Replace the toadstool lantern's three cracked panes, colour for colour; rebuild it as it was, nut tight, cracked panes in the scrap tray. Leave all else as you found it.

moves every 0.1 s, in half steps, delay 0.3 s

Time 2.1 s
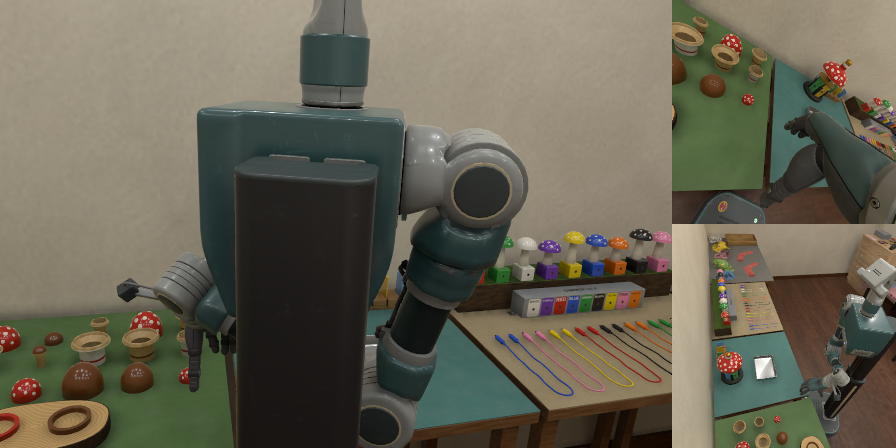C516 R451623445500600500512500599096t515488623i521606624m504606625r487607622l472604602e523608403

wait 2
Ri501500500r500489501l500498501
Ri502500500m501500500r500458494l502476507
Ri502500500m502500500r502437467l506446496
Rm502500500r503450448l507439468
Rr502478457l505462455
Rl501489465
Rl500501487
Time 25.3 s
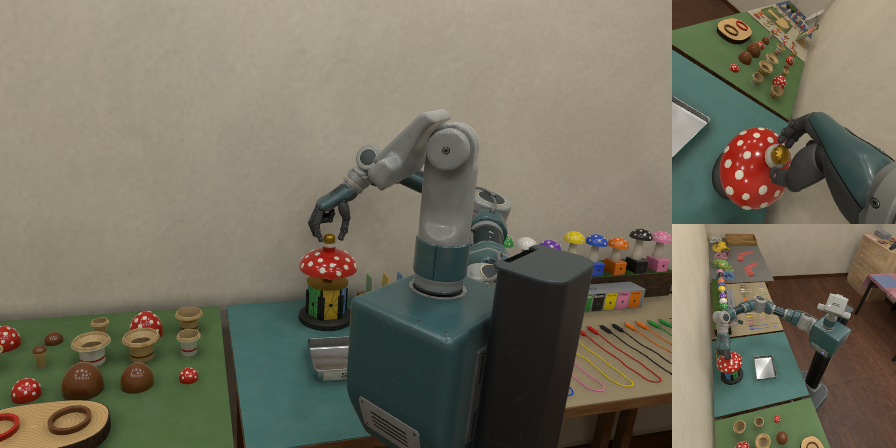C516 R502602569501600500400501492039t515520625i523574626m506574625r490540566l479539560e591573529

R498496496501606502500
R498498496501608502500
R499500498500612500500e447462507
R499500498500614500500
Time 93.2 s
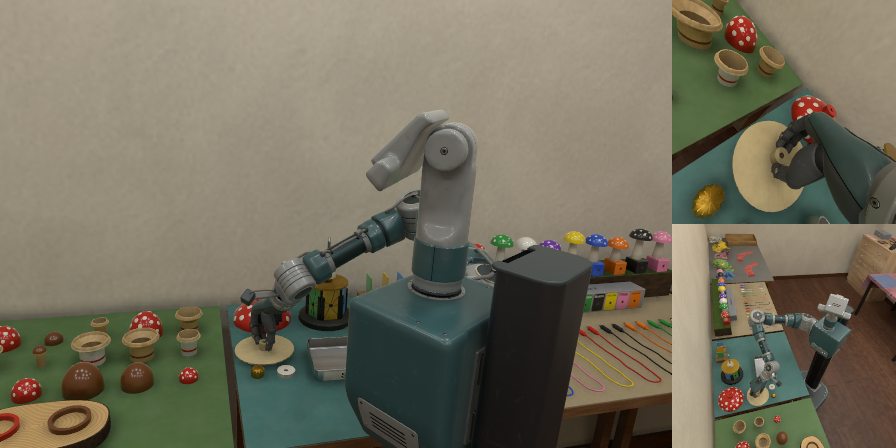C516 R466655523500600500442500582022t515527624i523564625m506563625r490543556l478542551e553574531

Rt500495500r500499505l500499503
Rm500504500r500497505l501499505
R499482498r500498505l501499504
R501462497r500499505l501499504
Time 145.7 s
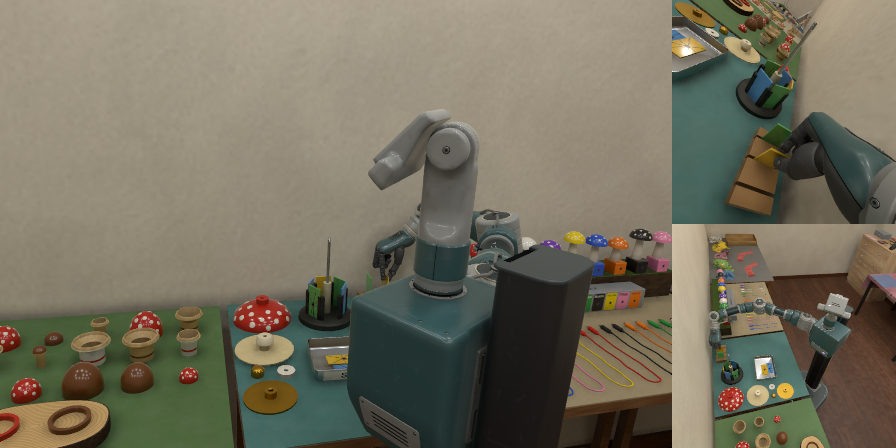C516 R543639596490599497402490485000t515537625i516553626m506544574r490540566l478539560e598584528

R500498496i501493498r500501498
R500496496
R500482496
R500466496
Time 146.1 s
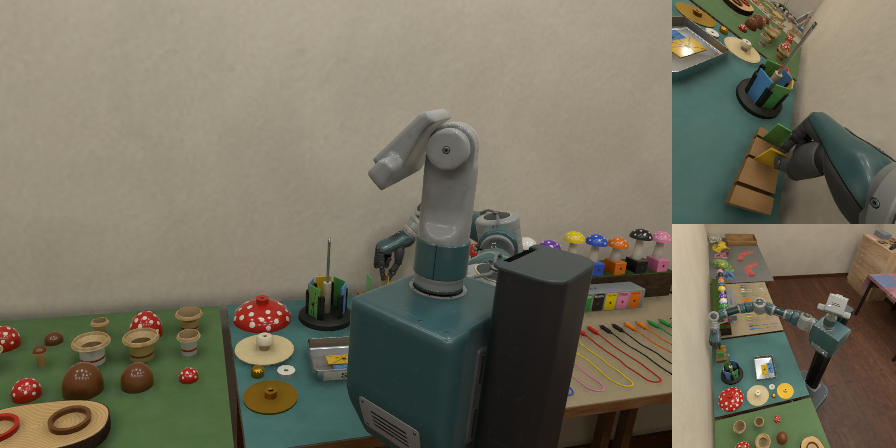C516 R543639596490599497402490485000t515538625i516553626m506544570r490540562l479539557e598584528

R500448496
R500438494500502500500
R496438484500506500500
R491446473500514500500
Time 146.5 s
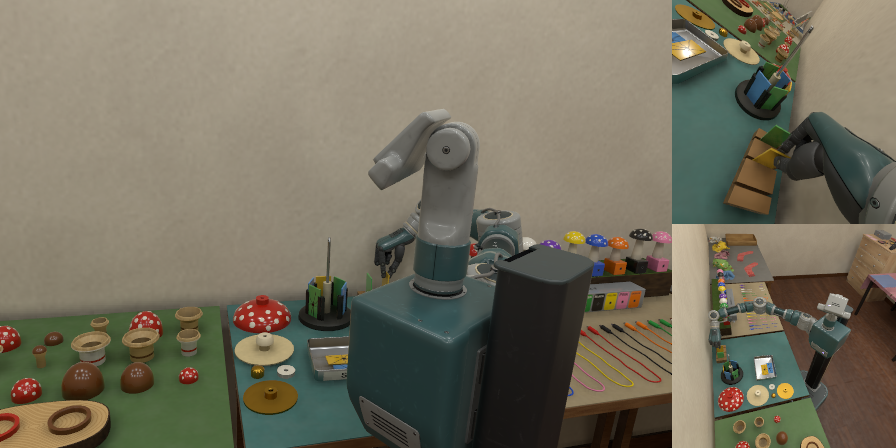C516 R543637596490599497402490486000t515538625i516552626m506544569r490541561l479540556e598583528

R489462461500524500500
R486476450500534500500
R482486440500538500500
R479488437500540500500
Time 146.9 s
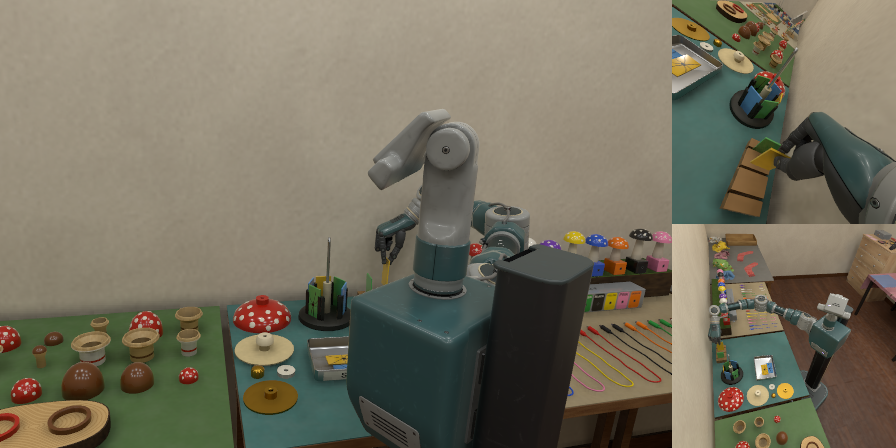C516 R542625594490599497401490490000t515538625i516552626m506544569r490541561l479540556e603580526

R477488438500540500500
R478488440501540502500
R478488440501540502500
R479488442500538500500
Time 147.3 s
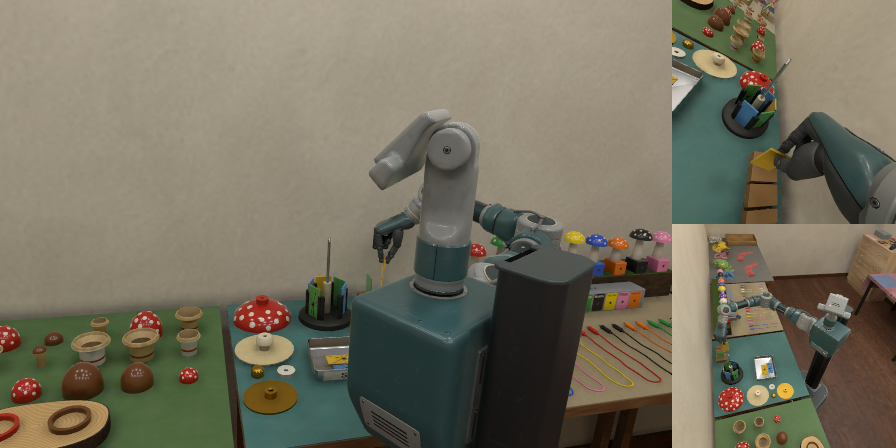C516 R539621584491600500402491515000t515538625i516552626m506544569r490541561l479540556e617583518

R476488445500538500500
R473488450500540500500
R470490454498540501500
R468490459497540499500
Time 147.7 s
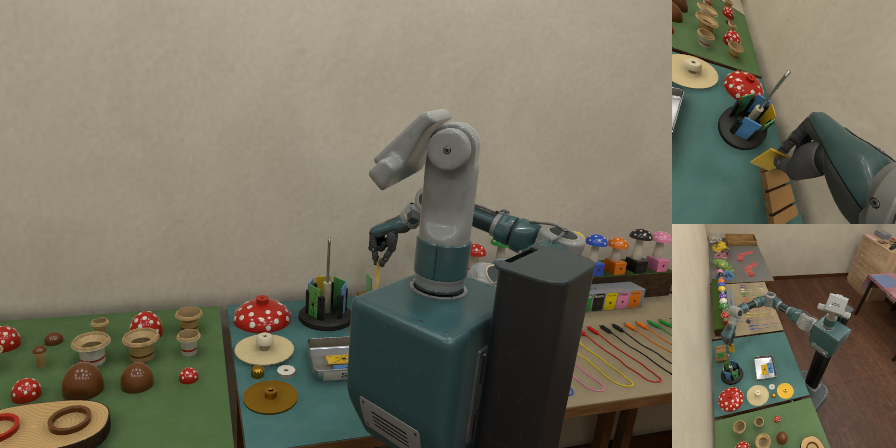C516 R535619573491600503409490541000t515538625i516552626m506544569r490541561l479540556e625588512

R466490464499540498500
R464490469500540500500
R459490473500540500500
R457490479500540500500e456466531
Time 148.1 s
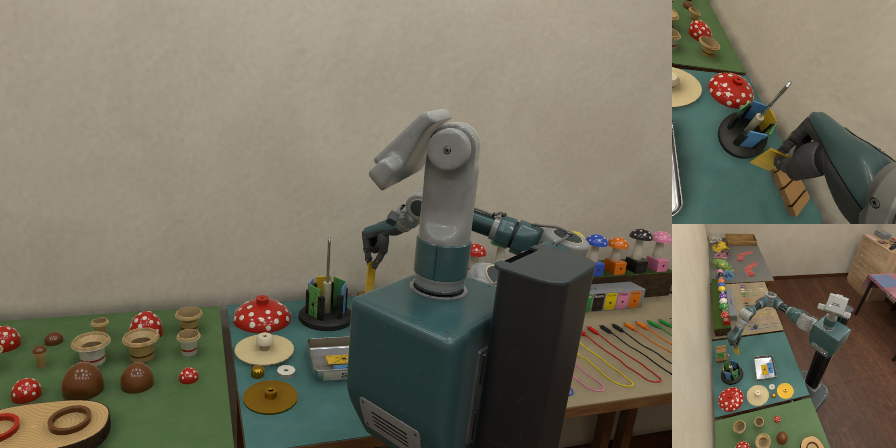C516 R529617564492600505424491564000t515538625i516552626m506544569r490541561l479540556e626588512

R455490484500540500500i501495498m500500499l500500499e449458534
R452490489500540500500e438450534
R449492492499540498500e428452536
R447490498500540500500
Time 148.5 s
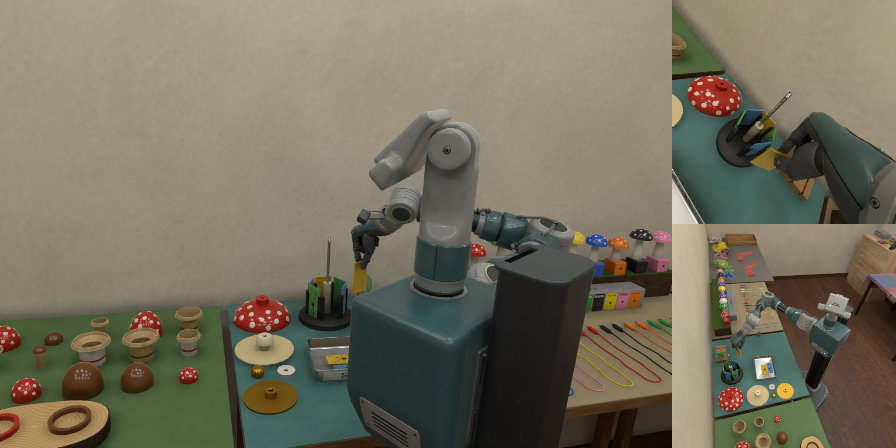C516 R521616559495600507445491583000t515538625i516552626m506544569r490541561l479540556e618583517

R449492501500536500500
R454494504502532499500
R470496501502520499500
hold
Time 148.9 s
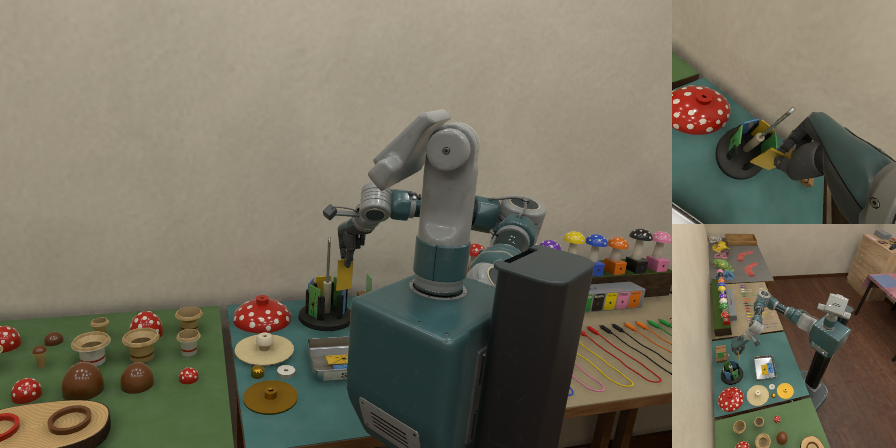C516 R511614558498600508470491595000t515538625i517553626m506544568r490541561l478540555e604573524

R501498497500502500500
hold
hold
R500512494
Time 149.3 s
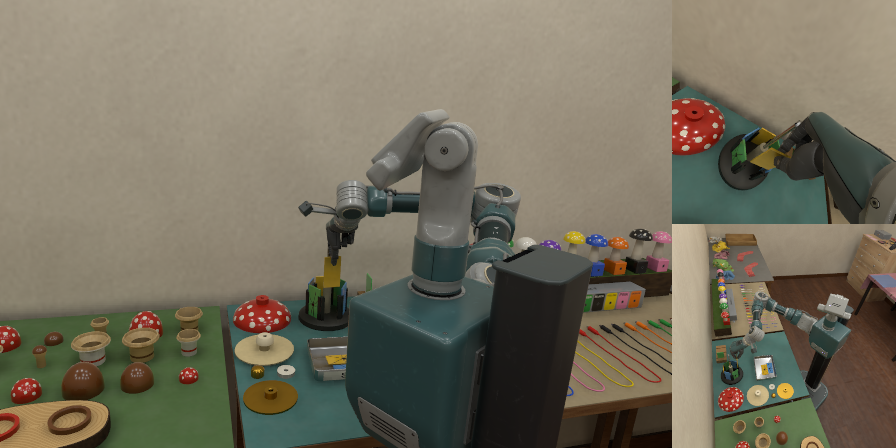C516 R505614559499600510485490598000t515538625i517553626m506544568r490541561l478540555e594568527

R501524493
R501530493
R500524496
R498514496
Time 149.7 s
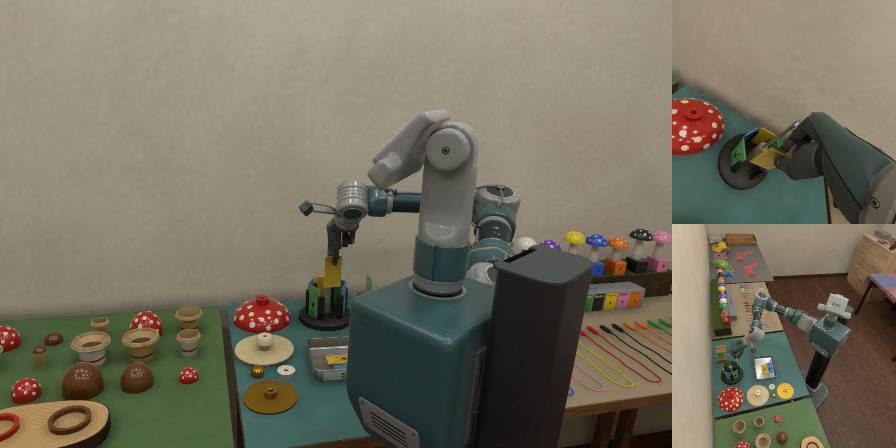C516 R505614559499600510485490598000t515538625i517553626m506544568r490541561l478540555e594569527

hold
hold
hold
R498498496
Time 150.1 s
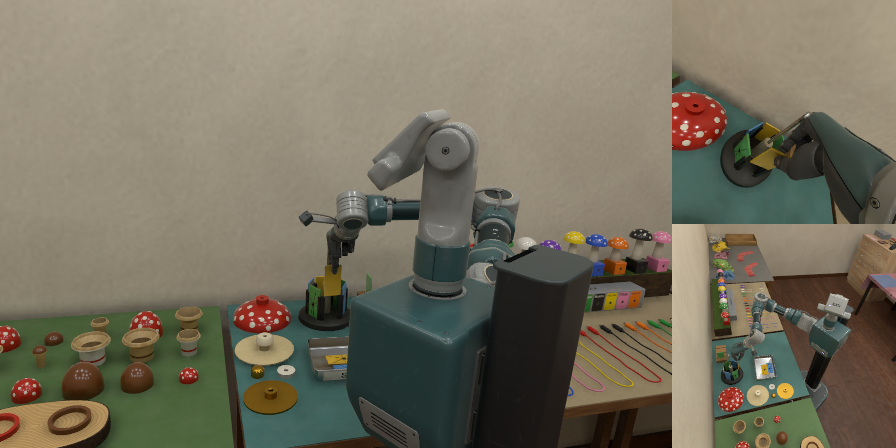C516 R505619558499600509485491598000t515538625i517553626m506544568r490541561l478540555e594570528

R497500497
hold
hold
hold
hold
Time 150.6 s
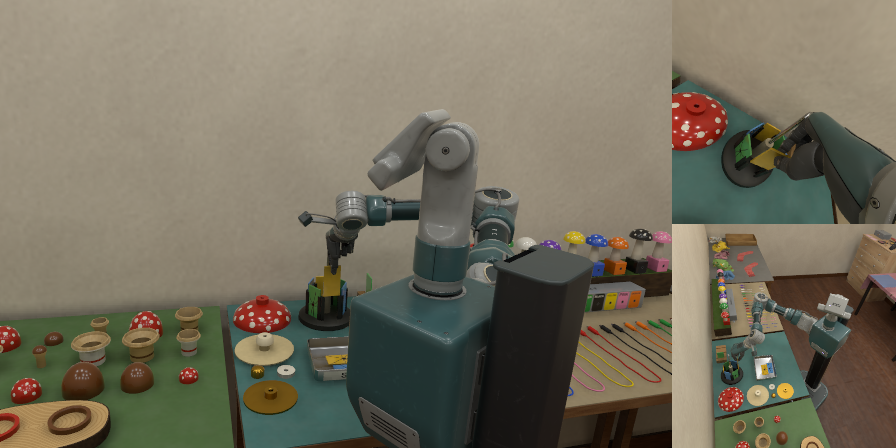C516 R505619558499600509485491598000t515538625i517553626m506544568r490541561l478540555e593570528

R499500498
R499506498
R499510498
R501508497
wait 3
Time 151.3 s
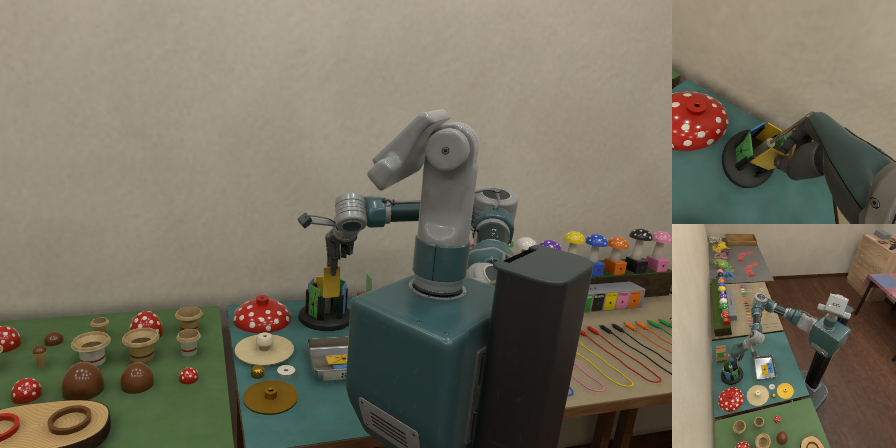C516 R505621558499600509485491598000t515538625i517553626m506544568r490541561l478540555e593571528

R501516497
R501534497e503506501
R501548497
R499548498
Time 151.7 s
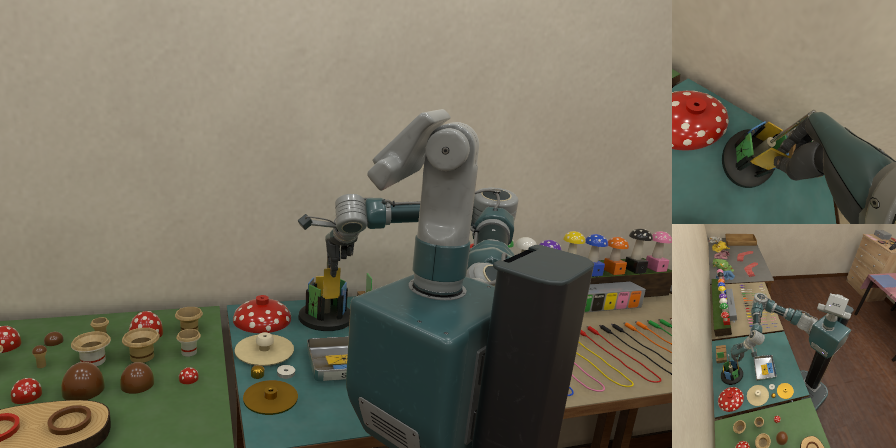C516 R505621558499600509485491598000t515538625i517553626m506544568r490541561l478540555e593571528

R501548497
R501542497t501505499i501496499
R501528497t500502500i500499500
R501514497t500499500i500500499
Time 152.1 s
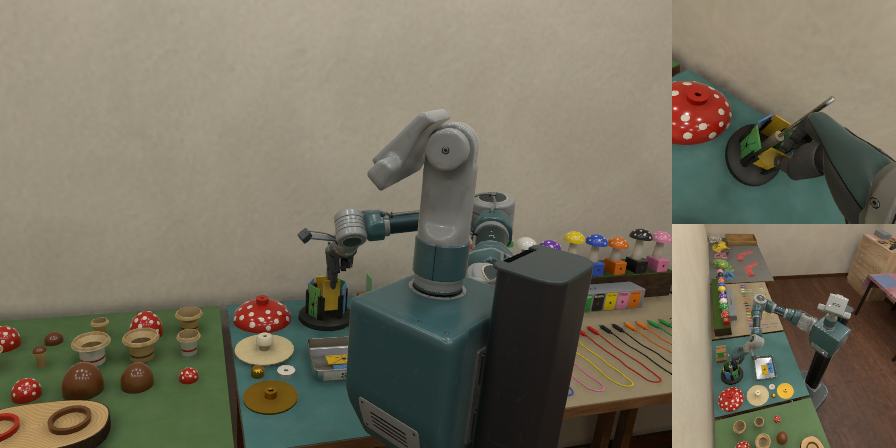C516 R505631559499600509485491598000t515538625i517553626m506544568r490541561l478540555e593573529

Rt500498500i500501500
Rt500498500i500502500
Rt500497500i500502500
Rt500495500i499506500m500500501r500500501l500500501
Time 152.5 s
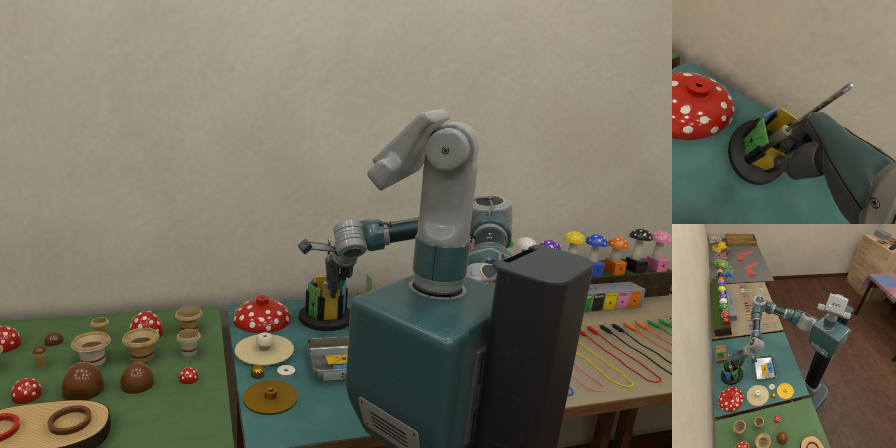C516 R505636559499600510485490598000t515537625i516554626m506544568r490541561l478540555e592575529

Ri499507500m500500504r500500502l500500502
Rm500499504l501499503
Rm500499503r500500502
Rm500500502r500500502l500500502
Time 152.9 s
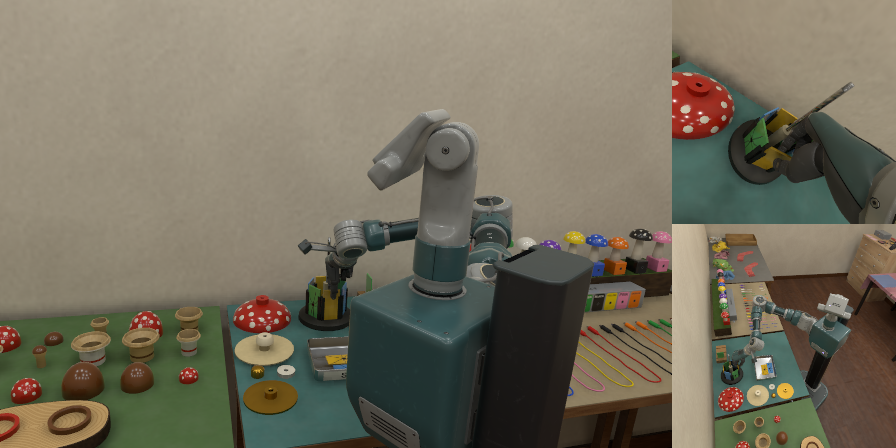C516 R505636559499600510485490598003t515533625i516558626m506544568r490541561l478540555e592575529

R498490496m500501502r500500502l500500502
R498480496
R499466498r500499501
R501458497e507484495
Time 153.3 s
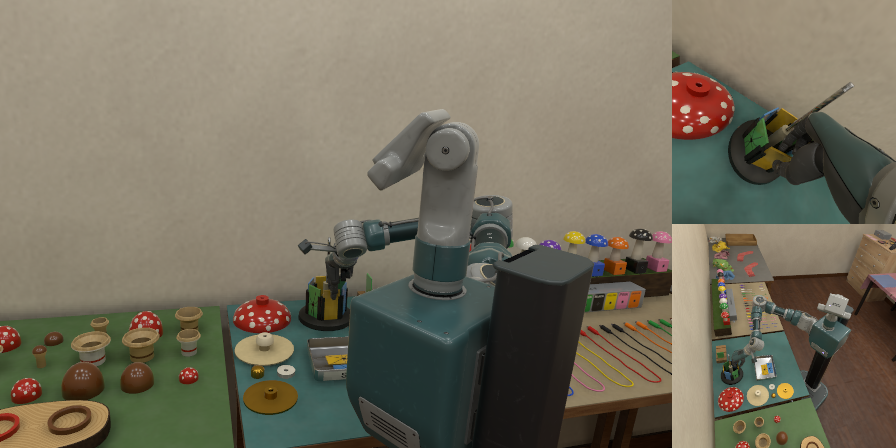C516 R505636559499600509485491598006t515532625i516562626m507543573r490541564l479539558e592575529

R498456494500504500500
R491458489500508500500
R485472484500520500500
R484486481502532499500
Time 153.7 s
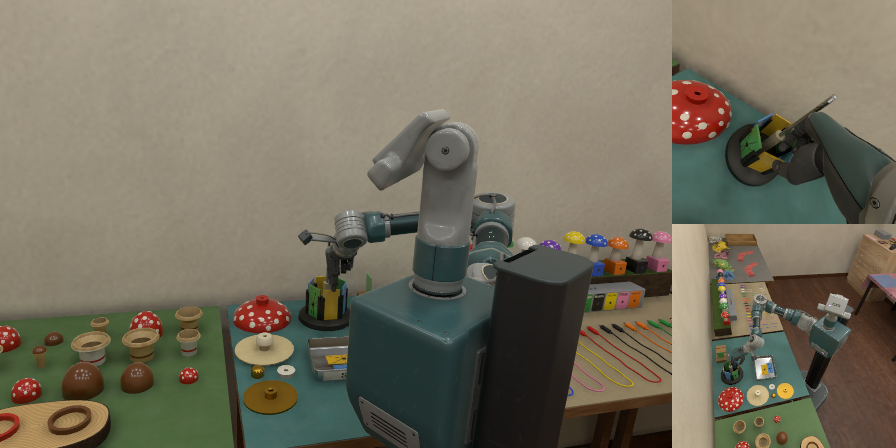C516 R505629559499600510485490598007t515532625i516562626m507544574r490540566l479539560e593574529

R480498478502540499500
R478502479504542498500
R479504485504540498500e429484505
R479506491503540501500
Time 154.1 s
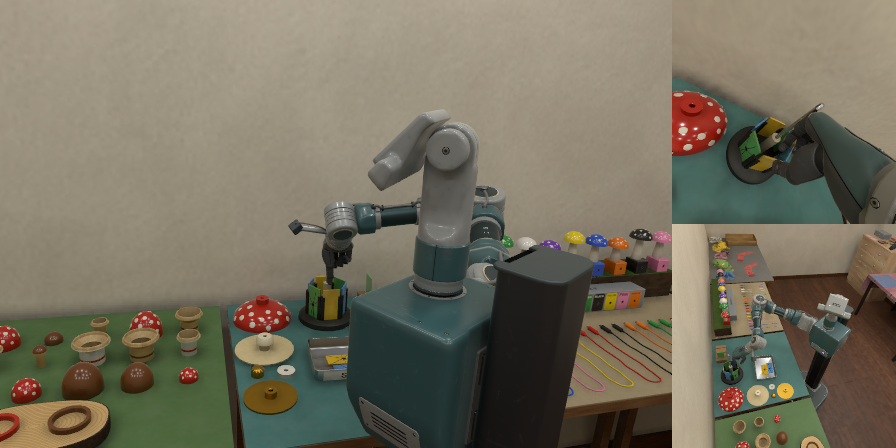C516 R502625556501599510501490599007t515532625i516562626m507544574r490540566l479539560e587570530

R482506499503540501500
R484506504502540499500
R487504512502540499500e443496497
R490504513502542499500e443486493
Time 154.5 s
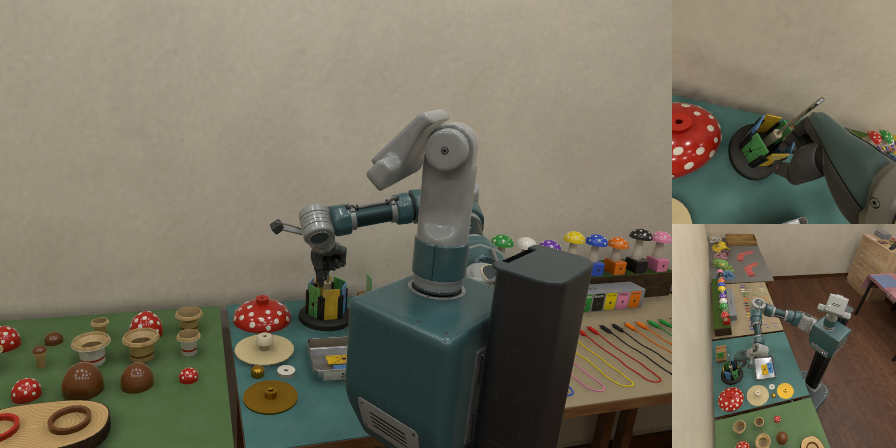C516 R498626554503599511529488595007t515532625i516562626m507544574r490540566l479539560e573567531

R491502515504542498500e447488491
R490504517504540498500e447492491
R491506521502540499500e448492489
R493504525504540500500e452496489
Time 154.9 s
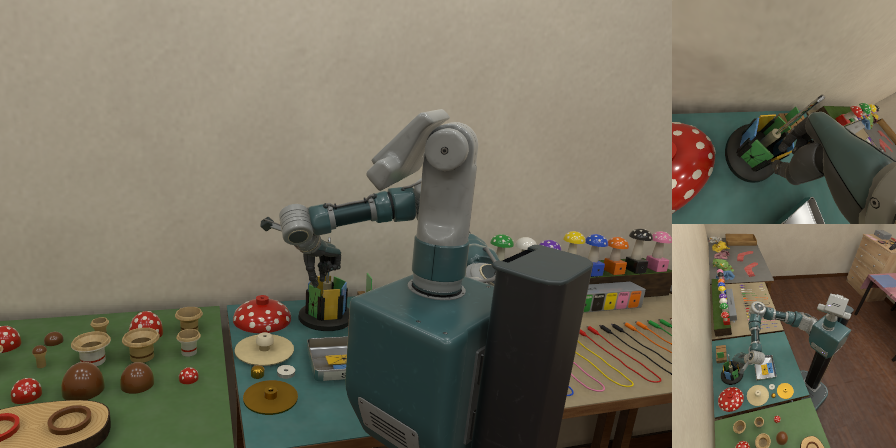C516 R496627556507599511555486582007t515532625i516562626m507544574r490540566l479539560e561566530

R494502517503528501500
hold
R501498497500502500500
hold
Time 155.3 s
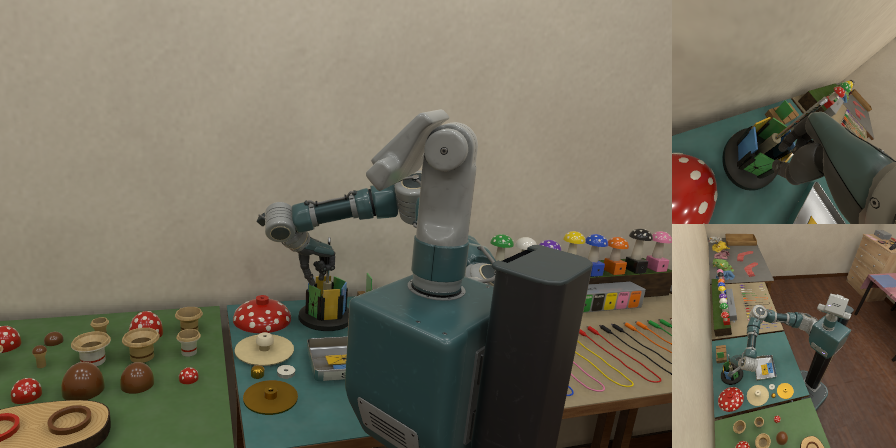C516 R494628561511599511576485563007t515532625i516562626m507544574r490540566l479539560e551564528

hold
R498514496
R500530494t500505500i500495500
R500538496t500507500i500493500
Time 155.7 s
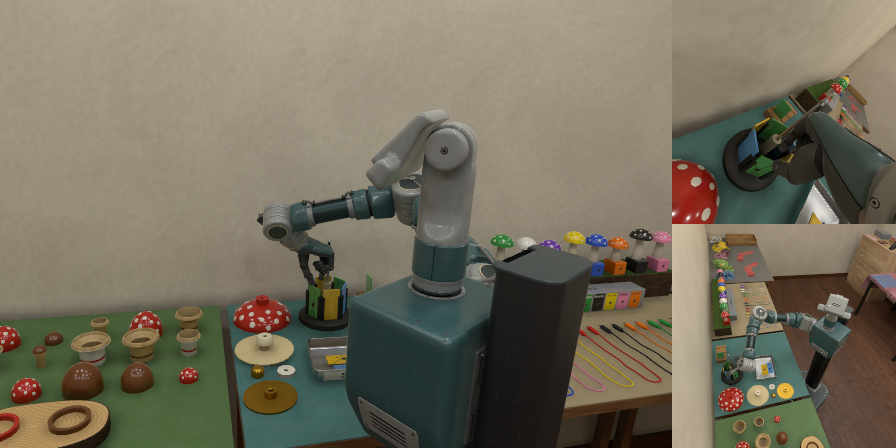C516 R494628561511599511577485562007t515532625i516562626m507544574r490540566l479539560e549565528

R500534496i501493499
R501520497t500506499i501492499
Rt501504499i501496499
R501498497t501505498i501496498m500500498r500501498l500500498
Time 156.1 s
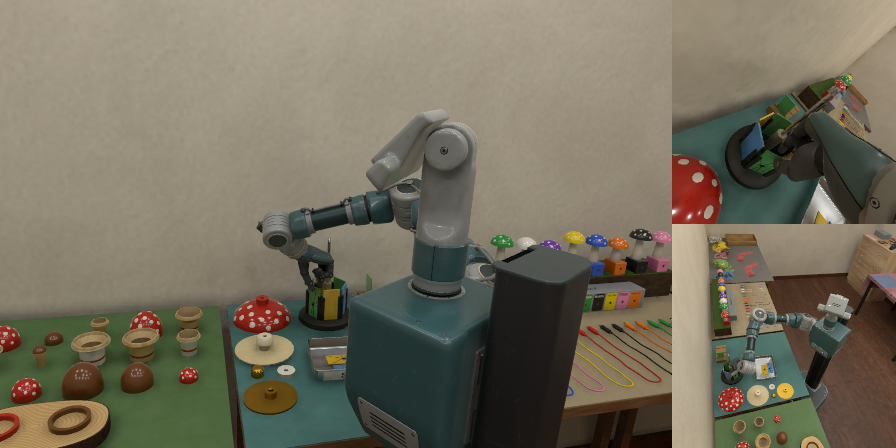C516 R494634561511599511577485562000t515536625i516557626m507544574r490540566l479539560e548567529

Rm500500497r500500497
Ri500497499m500500497l501500497
Rm500500497r500500498
Rt500504499m500500497l500501498
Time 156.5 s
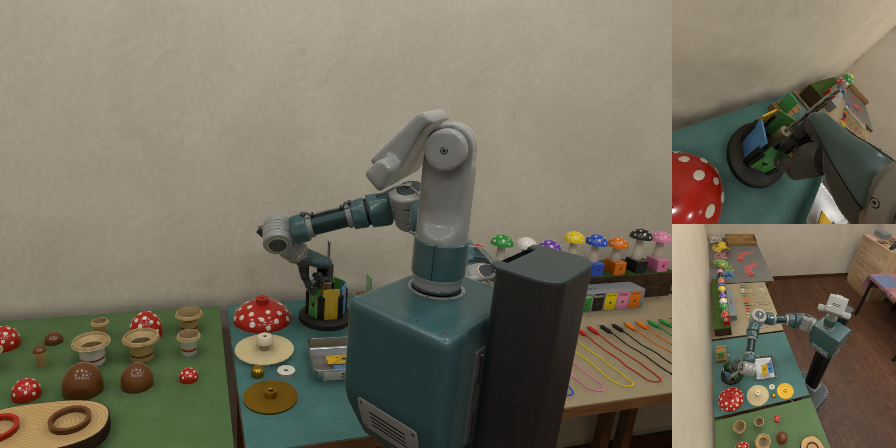C516 R494636561511599511577485562000t515538625i517553625m507544573r490540564l479539559e548569529

R502498499r499501498
hold
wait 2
R501476497
R501452497
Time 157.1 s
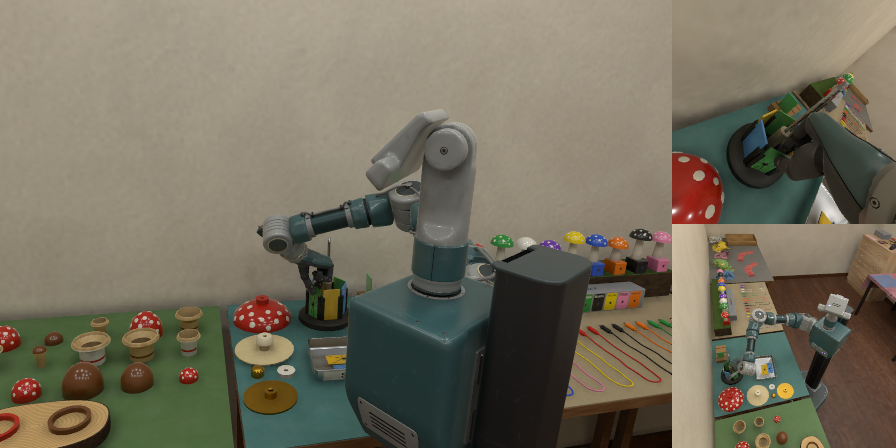C516 R494636561511599511577485562000t515538625i516553625m507544568r490541561l478540555e548569529

R499428498e505464491
R501422497t501505498e504458488
R498416496e501448482
R500420494500498500500e501448480
R501432491502496499500
